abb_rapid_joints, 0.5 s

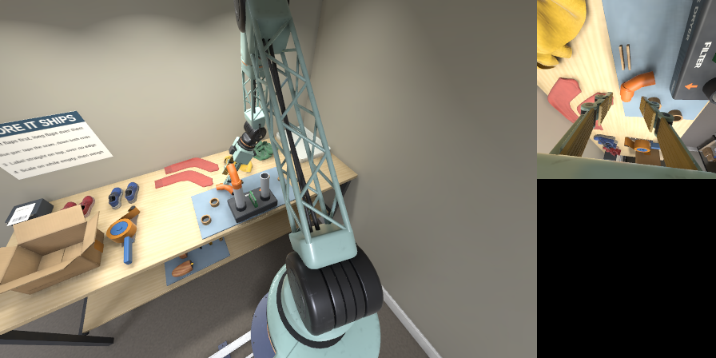R joints 27 50 116 73 34 -158, 737 -159 113, 29 46 -84, -88 47 -4, 69. Torso joints 226. Base. Camera 39 156 856, 51 -47 -73, -68 -73 0
MoveAbsJ [27.2,49.6,115.8,72.6,34.2,-158.0], vmax, fine, tool0;
g_MoveTo 69.0;
Set_torso [226.2];
Set_base [0.0,0.0,0.0];

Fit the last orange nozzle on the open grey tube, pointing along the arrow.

MoveAbsJ [25.0,53.2,115.3,80.1,33.2,-164.4], vmax, fine, tool0;
